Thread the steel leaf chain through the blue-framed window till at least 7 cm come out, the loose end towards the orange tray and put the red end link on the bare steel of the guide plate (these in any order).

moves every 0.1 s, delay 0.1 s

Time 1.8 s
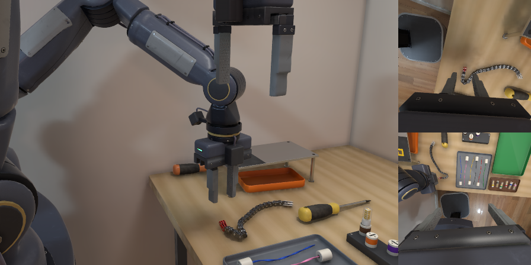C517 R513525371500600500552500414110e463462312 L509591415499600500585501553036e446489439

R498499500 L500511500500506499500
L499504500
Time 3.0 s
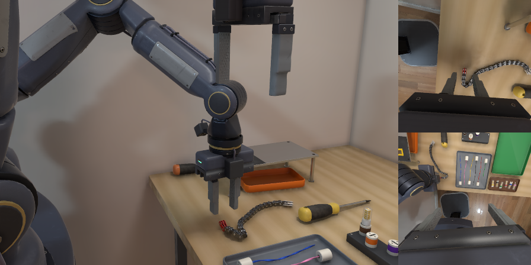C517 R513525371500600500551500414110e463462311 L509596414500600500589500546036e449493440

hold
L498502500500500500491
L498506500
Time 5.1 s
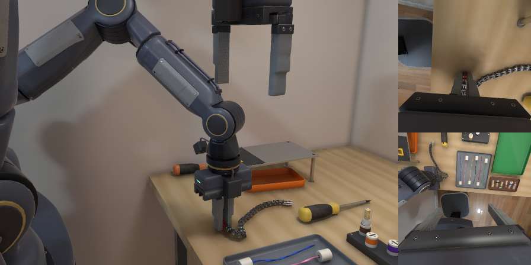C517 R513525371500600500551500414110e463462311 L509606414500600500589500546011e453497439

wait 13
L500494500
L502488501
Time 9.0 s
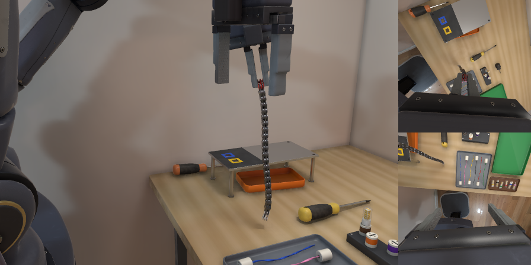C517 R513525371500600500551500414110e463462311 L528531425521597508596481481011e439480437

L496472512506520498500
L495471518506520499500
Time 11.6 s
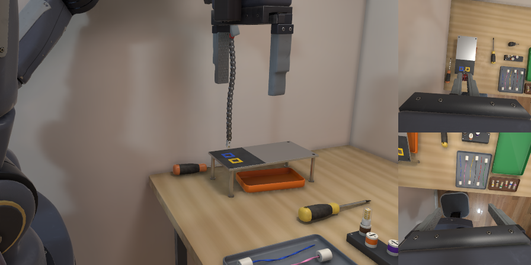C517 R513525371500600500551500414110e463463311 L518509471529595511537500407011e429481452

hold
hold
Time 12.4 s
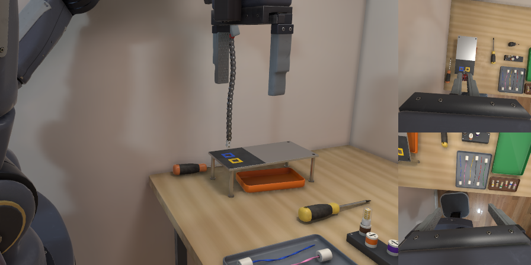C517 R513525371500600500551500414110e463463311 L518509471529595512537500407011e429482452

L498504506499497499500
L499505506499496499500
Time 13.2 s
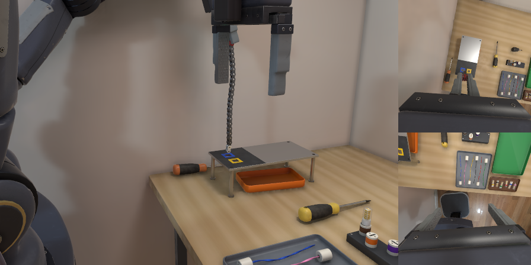C517 R513525371500600500551500414110e463463311 L518513476528595511546497411011e429483455

hold
hold
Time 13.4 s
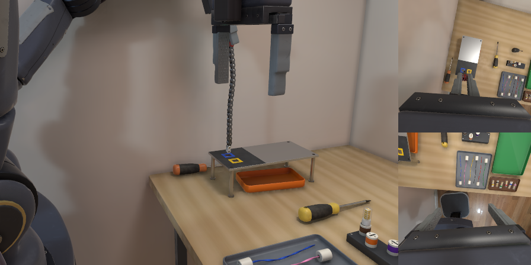C517 R513525371500600500551500414110e463463311 L518514477529595511546497411011e428483455

hold
hold
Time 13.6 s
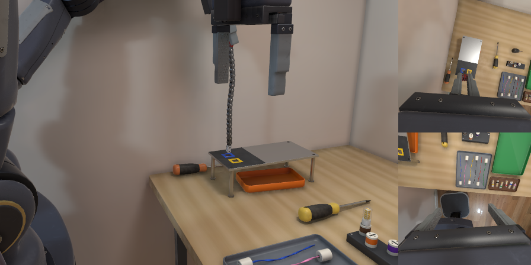C517 R513525371500600500551500414110e463463311 L518514477529595511546497411011e428483455

hold
L499500500
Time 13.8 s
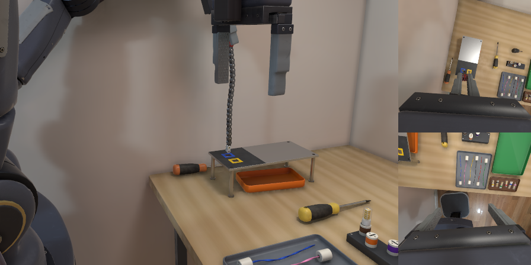C517 R513525371500600500551500414110e463463311 L518514477529595511546497411011e428483455

L500502500
L500503500
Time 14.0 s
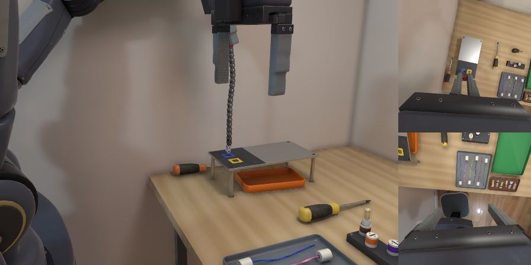C517 R513525371500600500551500414110e463463311 L518514477529595511546497411011e428483455

L500502500
L499503500
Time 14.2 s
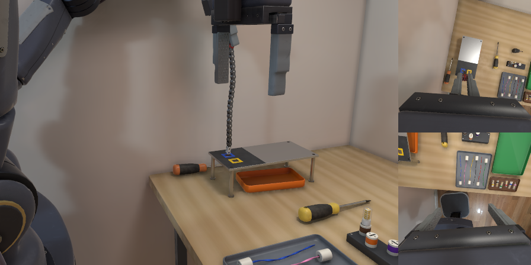C517 R513525371500600500551500414110e463463311 L518515477529595511546497411011e428483456

L498504500
L498506501499500501500
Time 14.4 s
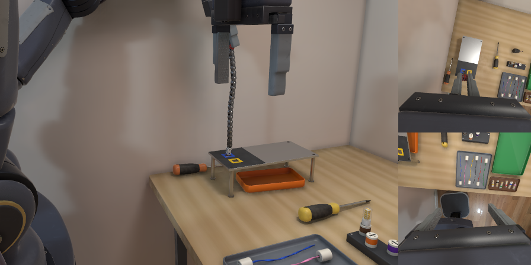C517 R513525371500600500551500414110e463463311 L518516477529595511546497411011e428483456

L498507501499500502500
L498510502499500503500
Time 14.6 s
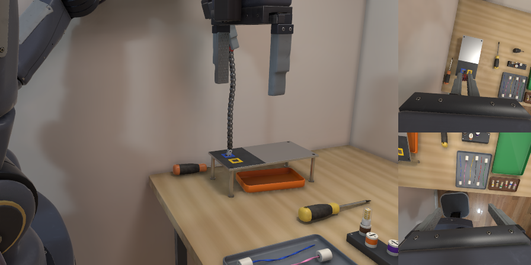C517 R513525371500600500551500414110e463463311 L518517478528595511546496412011e428483456

L498511502499500504500
L498513501498500505500
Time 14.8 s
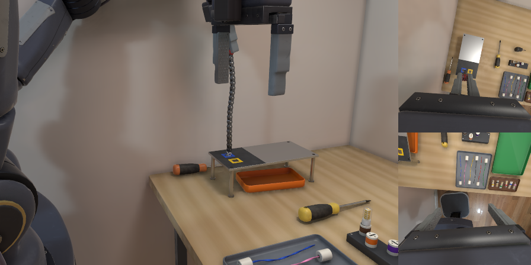C517 R513525371500600500551500414110e463463311 L518519478526596510547497412011e428484457

L499515500498500505500
L499514500498500504500
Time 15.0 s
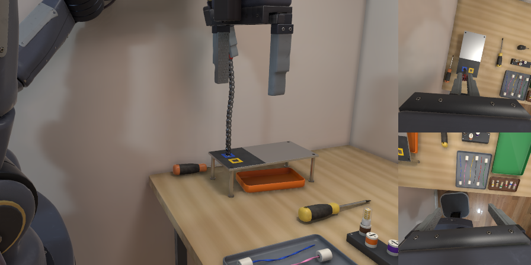C517 R513525371500600500551500414110e463463311 L518523479523597509547497412011e430486457

L498513500499500504500
L498509500499500503500
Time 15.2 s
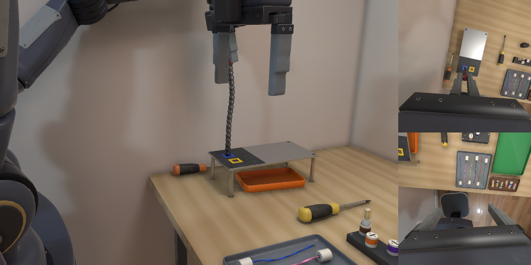C517 R513525371500600500551500414110e463463311 L518526479520598507547497412011e432488457

L499506500499500502500
L499503500
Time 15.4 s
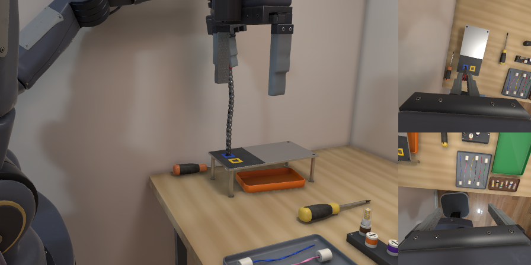C517 R513525371500600500551500414110e463463311 L518528479517598507547498412011e433489458

hold
hold
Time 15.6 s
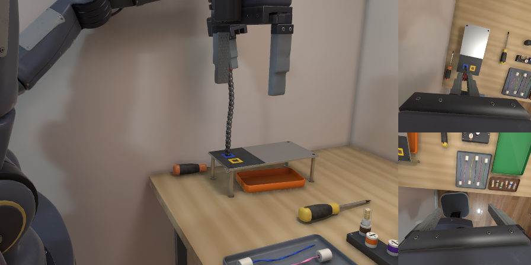C517 R513525371500600500551500414110e463463311 L518529479516598506547498412011e434489458

hold
hold
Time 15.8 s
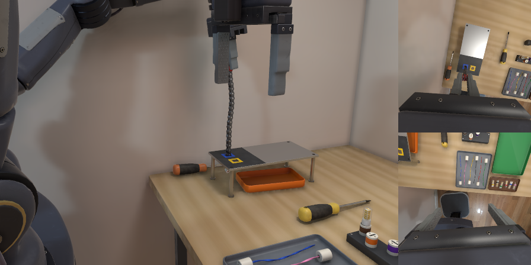C517 R513525371500600500551500414110e462463311 L518529479516598506547498412011e434489458

L499498499
L499498498
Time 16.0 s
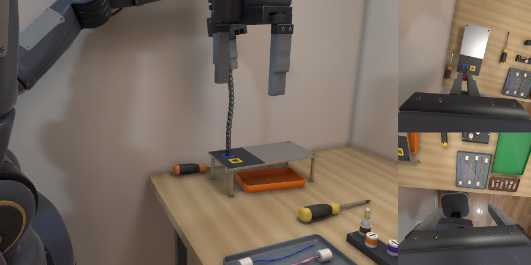C517 R513525371500600500551500414110e462463311 L518529479516598506547498412011e434489458

hold
hold
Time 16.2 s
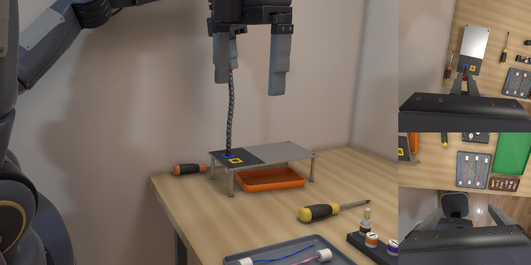C517 R513525371500600500551500414110e463463311 L518529479516598506547498412011e434489458

hold
hold
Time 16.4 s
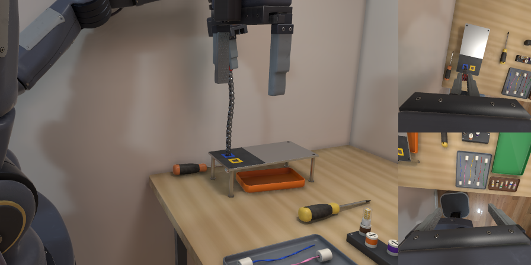C517 R513525371500600500551500414110e463463311 L518529479516598506547498412011e434489458

hold
hold
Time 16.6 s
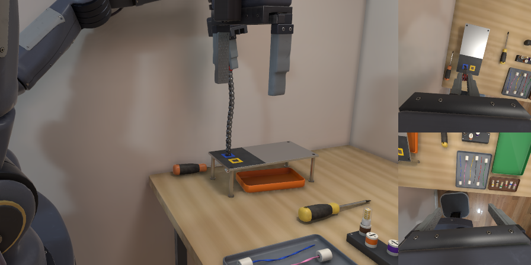C517 R513525371500600500551500414110e463463311 L518529479516598506547498412011e434489458

L498502499500500501500
L498506499499500502500
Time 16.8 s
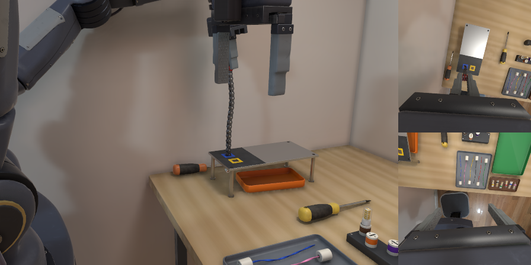C517 R513525371500600500551500414110e463463311 L518529479516598506547498412011e434489458

L499512499499500503500
L499516499499500504500
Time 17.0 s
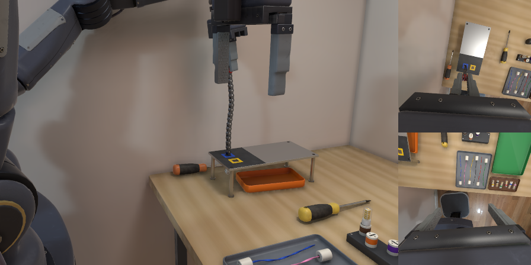C517 R513525371500600500551500414110e463463311 L518531479514599505547498412011e434490458

L500519498499500504500
L502520499499500503500
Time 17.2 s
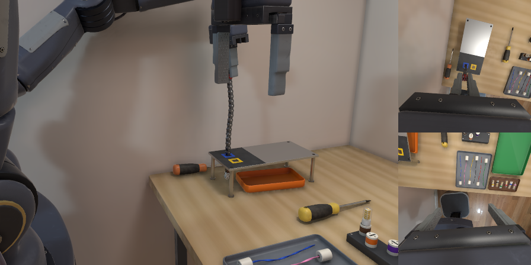C517 R513525371500600500551500414110e463463311 L518535479511599505547499412011e436491458

L506521500499500501500
L509520501
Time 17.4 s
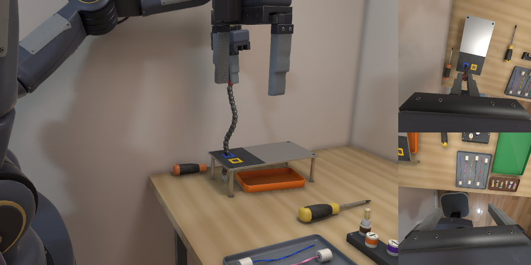C517 R513525371500600500551500414110e463463311 L519540478509599504547499412011e437493458

L514518502501500497500
L520515504502500494500
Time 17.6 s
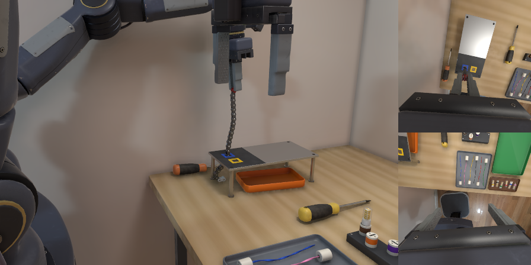C517 R513525371500600500551500414110e463463311 L521544479510599504547499412011e439496459

L525513505503500491500
L529512507504500489500
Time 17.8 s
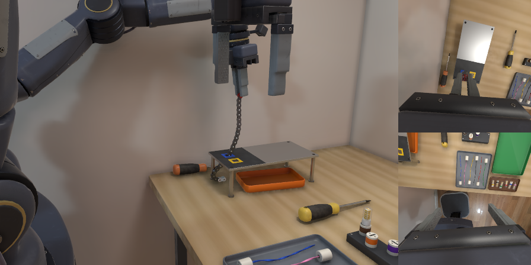C517 R513525371500600500551500414110e462463311 L526548480515599505547498412011e441498459

L532514508505500489500
L535517508505500488500
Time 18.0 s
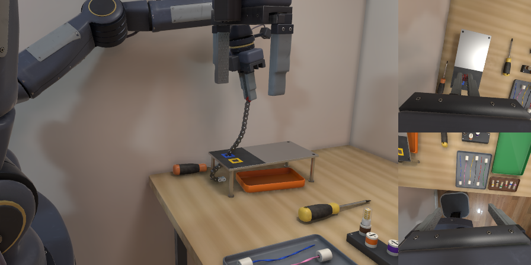C517 R513525371500600500551500414110e462463311 L533551482522597509547497412011e443500459

L534521507504500488500
L531524507504500489500
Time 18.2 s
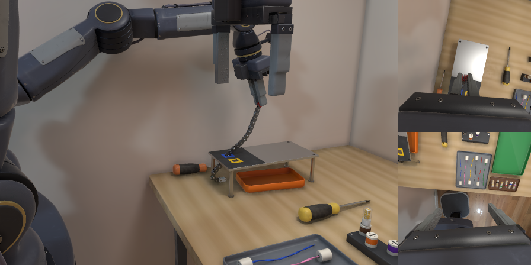C517 R513525371500600500551500414110e462463311 L540555484530595512546496412011e446504458

L528529507504500491500
L524532506503500492500
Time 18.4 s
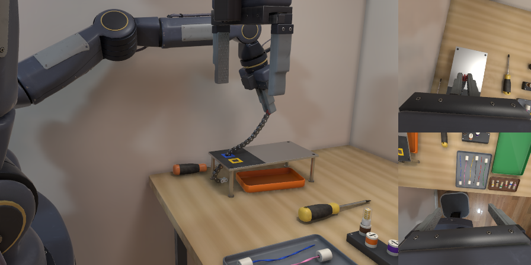C517 R513525371500600500551500414110e462463311 L547561485536592514546496411011e448508458

L518533504502500494500
L513532503501500496500
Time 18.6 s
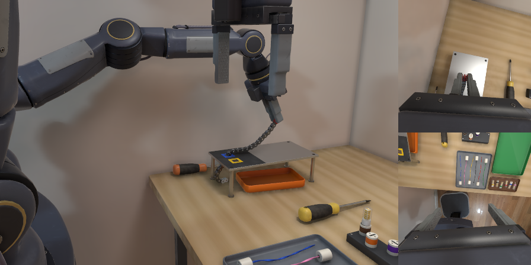C517 R513525371500600500551500414110e462463311 L552568487541590516546495411011e451512458

L509530502501500497500
L505527501
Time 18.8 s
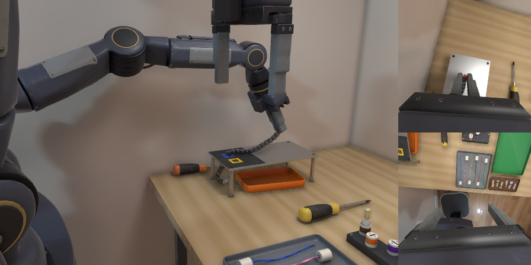C517 R513525371500600500551500414110e462463311 L555575487543589517546495411011e453517458

L502520500
L500514500
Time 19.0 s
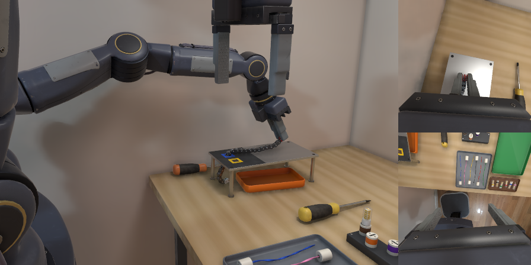C517 R513525371500600500551500414110e462463311 L556581488544588517546495411011e454520458

L499509500
L499506499
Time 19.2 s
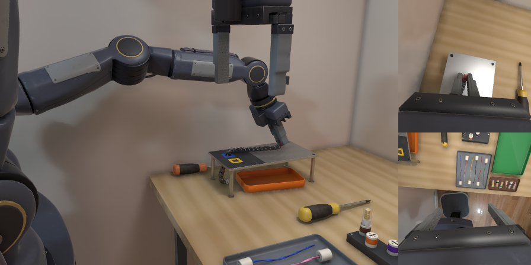C517 R513525371500600500551500414110e462462311 L556583488544588517546495411011e454522458

L499503499
hold
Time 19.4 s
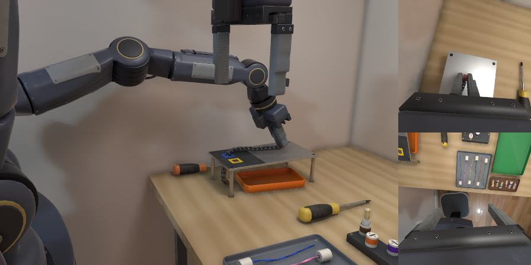C517 R513525371500600500551500414110e462462311 L556585488544588517546495411011e455522458

hold
hold
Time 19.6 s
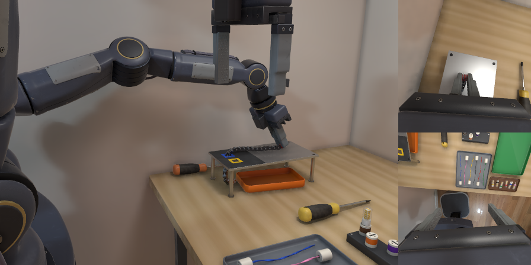C517 R513525371500600500551500414110e462462311 L556585488544588517546495411011e455523458

hold
L498500500500500500521
hold
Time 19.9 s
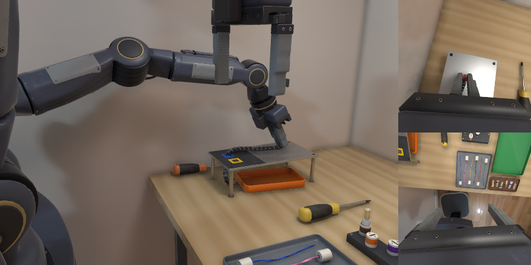C517 R513525371500600500551500414110e462463311 L556585488544588517546495411011e455523458

hold
hold
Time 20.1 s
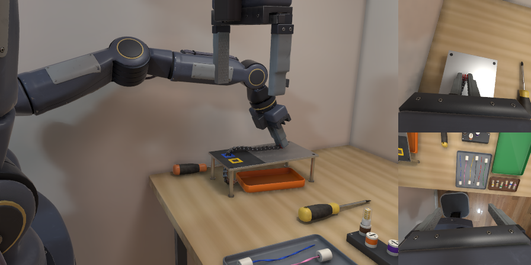C517 R513525371500600500551500414110e462463311 L556585488544588517546495411020e454523458

hold
hold
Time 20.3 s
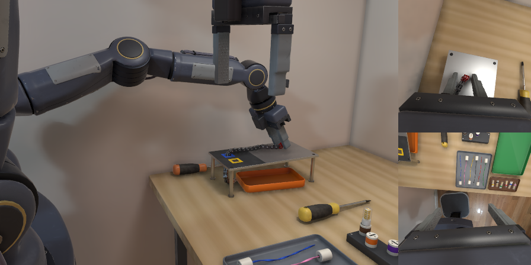C517 R513525371500600500551500414110e462463311 L556585488544588517546495411032e454523458

L499497499
L497491498e499499503
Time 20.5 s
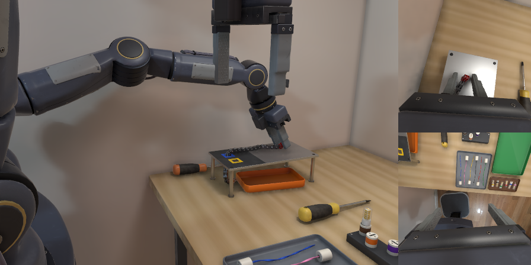C517 R513525371500600500551500414110e462463311 L556585488544588517546495411032e454523458

L494483497
L490472497
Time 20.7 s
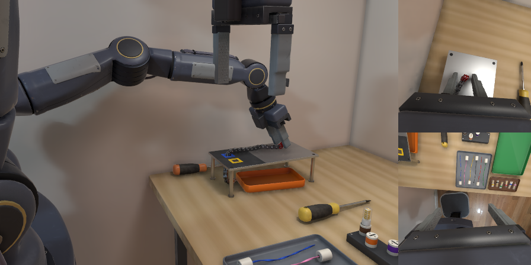C517 R513525371500600500551500414110e462463311 L556584487544588517546495411032e454522459

L487464496
L485458495
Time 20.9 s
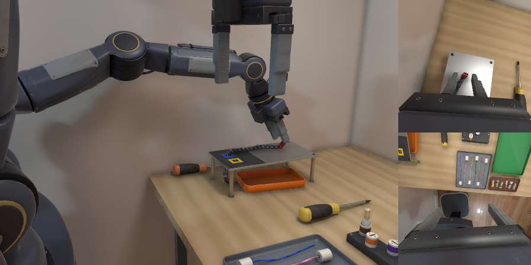C517 R513525371500600500551500414110e462463311 L554578487544588517546495411032e452518460

L486458494
L488465495
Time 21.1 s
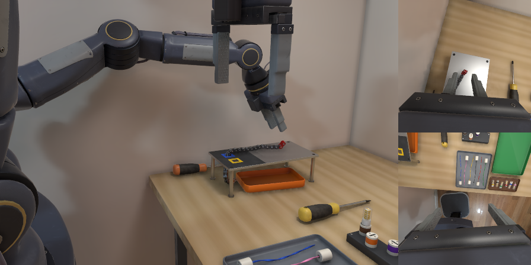C517 R513525371500600500551500414110e462463311 L551570486544588517546495411032e448511461

L491475497
L495488498
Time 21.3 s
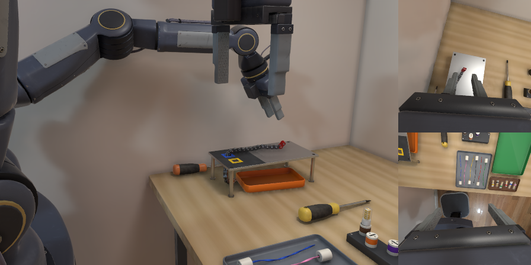C517 R513525371500600500551500414110e462463311 L549562485544588517546495411032e445506461

L498495499
hold
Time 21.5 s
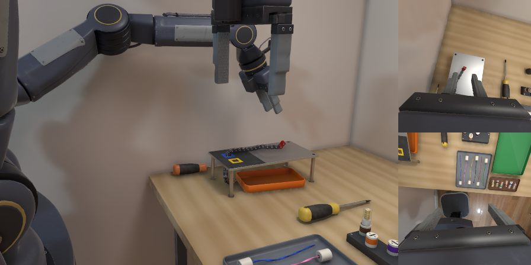C517 R513525371500600500551500414110e463463311 L548559484544588517546495411032e444504460

hold
hold
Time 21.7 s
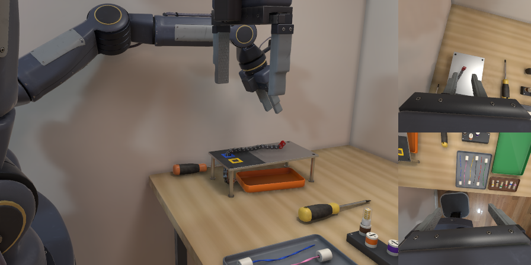C517 R513525371500600500551500414110e463463311 L548559484544588517546495411032e444504460

hold
hold
